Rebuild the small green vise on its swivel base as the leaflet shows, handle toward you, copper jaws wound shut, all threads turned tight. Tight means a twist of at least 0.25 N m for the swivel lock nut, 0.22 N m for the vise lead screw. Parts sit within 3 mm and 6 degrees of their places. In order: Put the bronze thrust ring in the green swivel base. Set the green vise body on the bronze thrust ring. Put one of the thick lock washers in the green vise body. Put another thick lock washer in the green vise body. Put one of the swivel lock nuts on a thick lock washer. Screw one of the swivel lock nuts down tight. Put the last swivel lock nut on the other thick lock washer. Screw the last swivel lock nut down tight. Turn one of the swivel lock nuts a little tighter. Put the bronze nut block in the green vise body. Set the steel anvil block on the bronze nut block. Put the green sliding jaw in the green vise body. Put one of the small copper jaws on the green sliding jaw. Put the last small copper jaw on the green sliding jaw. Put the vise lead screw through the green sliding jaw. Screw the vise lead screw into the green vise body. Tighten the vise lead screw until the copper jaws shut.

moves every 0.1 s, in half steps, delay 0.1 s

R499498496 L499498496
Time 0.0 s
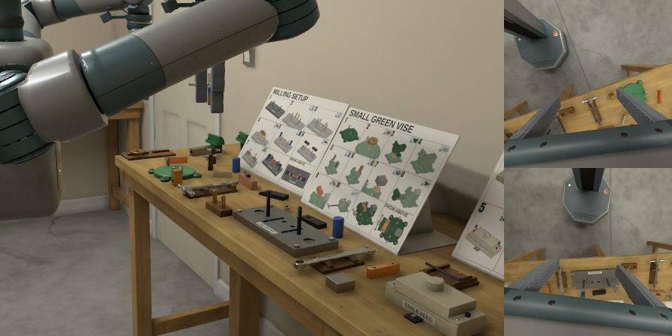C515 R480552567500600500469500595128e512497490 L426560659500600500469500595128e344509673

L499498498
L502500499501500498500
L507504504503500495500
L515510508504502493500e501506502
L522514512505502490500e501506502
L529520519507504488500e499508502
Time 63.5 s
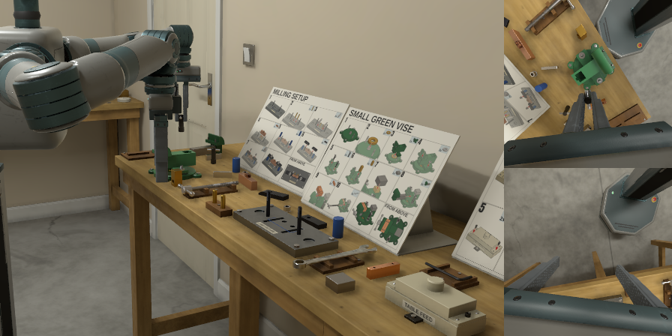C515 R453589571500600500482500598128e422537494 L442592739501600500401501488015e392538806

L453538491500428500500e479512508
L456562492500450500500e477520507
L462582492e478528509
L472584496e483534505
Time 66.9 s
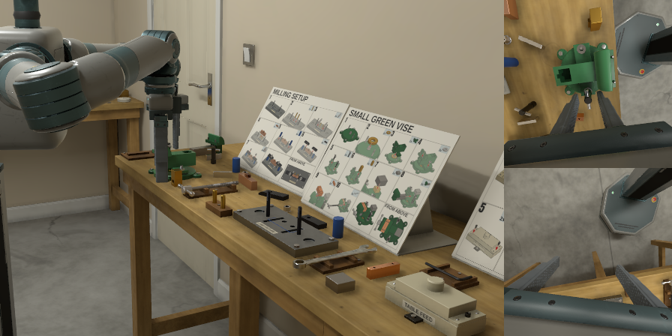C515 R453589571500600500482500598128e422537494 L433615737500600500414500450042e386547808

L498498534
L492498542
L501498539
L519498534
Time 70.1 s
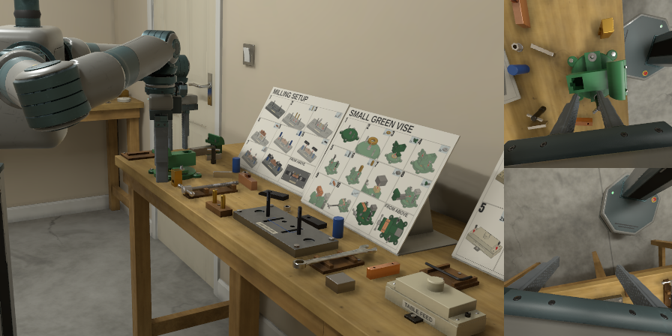C515 R453589571500600500482500598128e422536494 L440615735501600500414501450042e393547806

hold
hold
hold
L487500519
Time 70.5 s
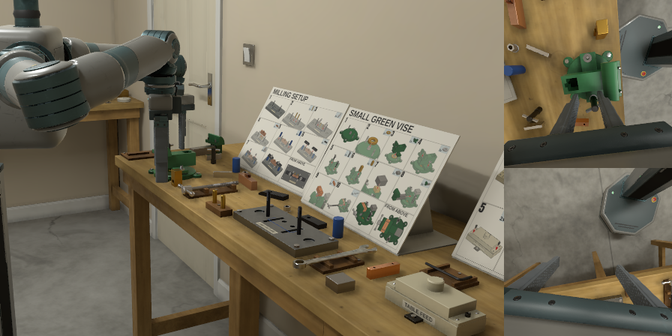C515 R453589571500600500482500598128e422536494 L438615734500600500414500450042e392547806

L475498537
L466500554
L468498560
L485500555
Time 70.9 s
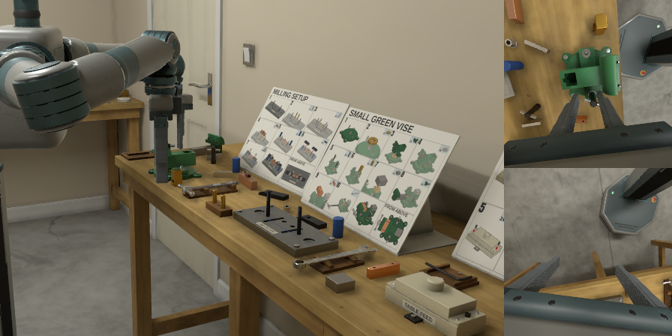C515 R453589571500600500482500598128e422536494 L436615738500600500414500449042e387547808

L508500541
L526500532
L536498523
L540498501
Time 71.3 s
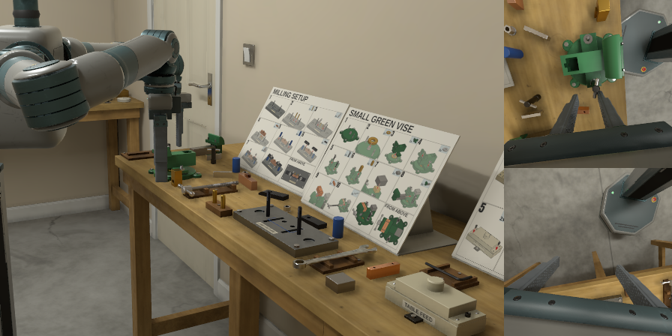C515 R453589571500600500482500598128e422536494 L435615745500600499414499450043e380547810

L541498475
L538498453
L533498444e570500475
L515498445e554498480
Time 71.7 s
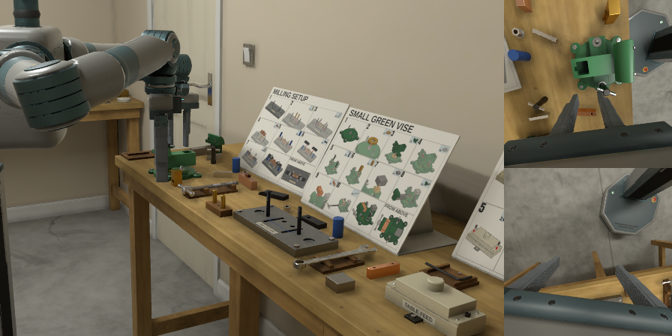C515 R453589572500600500482500598128e422536494 L441615744499600500414499450042e386547808

L489498455e528500490
L469496467
L458498477
L456498499
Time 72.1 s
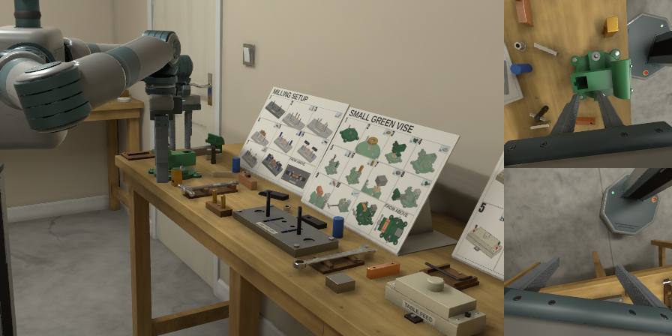C515 R454589571500600500482500598128e422536494 L442615736500600500414500450041e393547806

L457498523
L459498546
L463498557
L481498556
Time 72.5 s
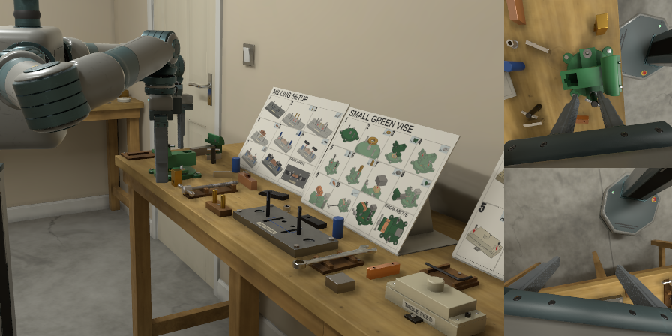C515 R453589571500600500482500598128e421536494 L436615737501600500414500450042e387547808

L507500544
L528500531
L538500522
L540498501
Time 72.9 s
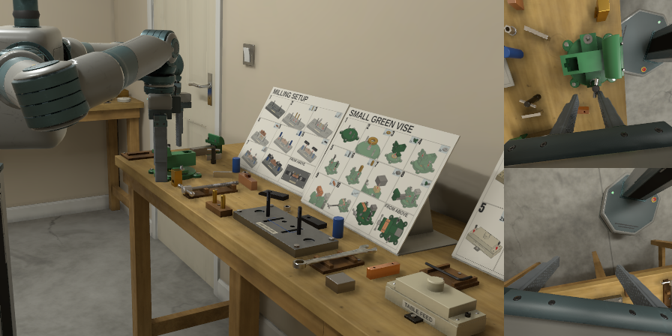C515 R453589571500600500482500598128e422536494 L435615745500600499414499450043e380547810

L539498476
L536498454e567500478
L533498444
L515498445
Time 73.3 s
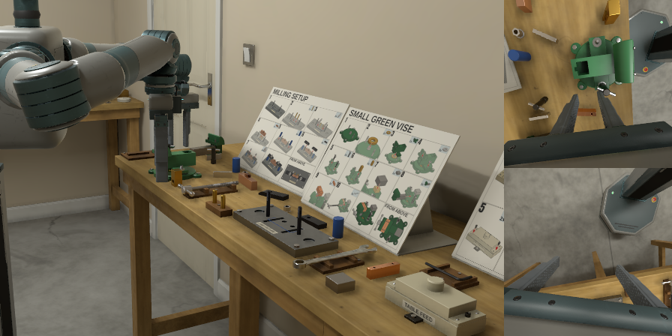C515 R453589572500600500482500598128e422536494 L441615744499600500414499450042e386547808

L489498457
L467498468
L458498479
L456498499
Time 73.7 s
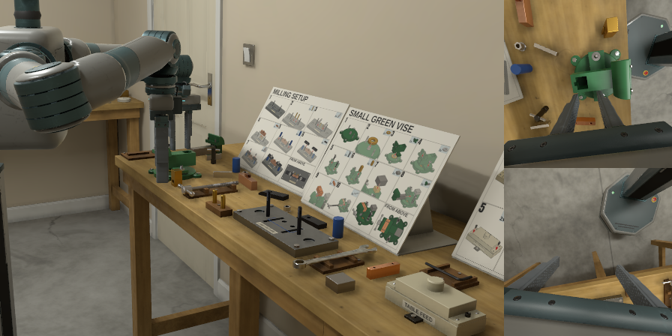C515 R454589571500600500482500598128e422537494 L442615736500600500414500450041e393547806

L457498525
L459498546
L460498556
L470498547
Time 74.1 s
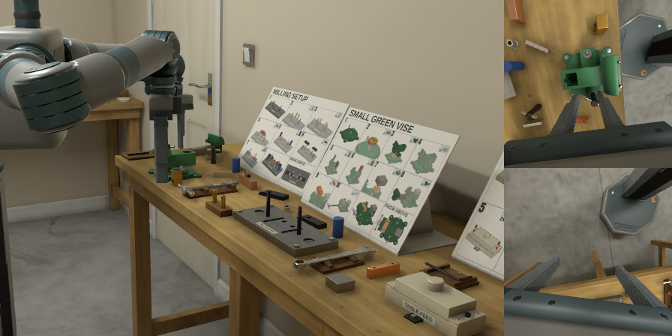C515 R453589571500600500482500598128e422537494 L436615737501600500414500450042e387547808

L483500528
hold
hold
hold
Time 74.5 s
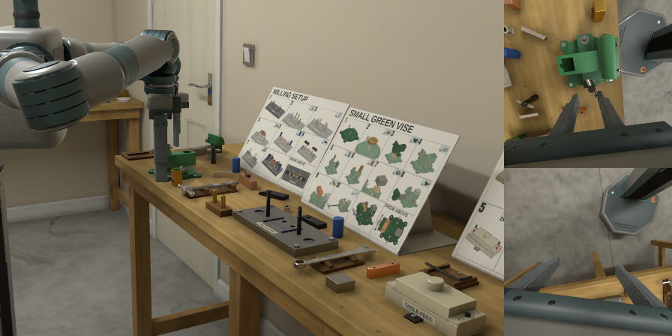C515 R453589571500600500482500598128e422537494 L433615743500600499414500450042e380547810

hold
L498482501
L501462502
L508436506
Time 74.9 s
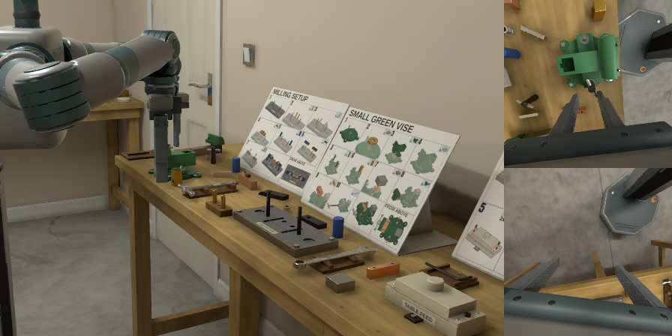C515 R453589571500600500482500598128e422537494 L433614743500600500414500450042e380547810

L519422513500494500500
L539426526500472500500e512468498
L560444539500446500504e518474497
L582466553500426500500e527484492
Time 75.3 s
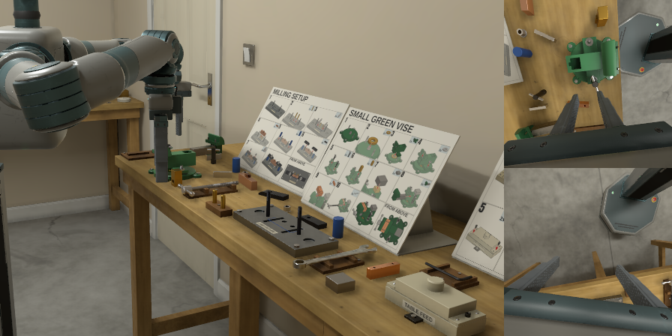C515 R453589571500600500482500598128e422537494 L435604745500600500416500446042e381542810

L597484561500416500500e536494489
L605494567500414500500e544498485
L605500567502412499500
L598512563502412499500
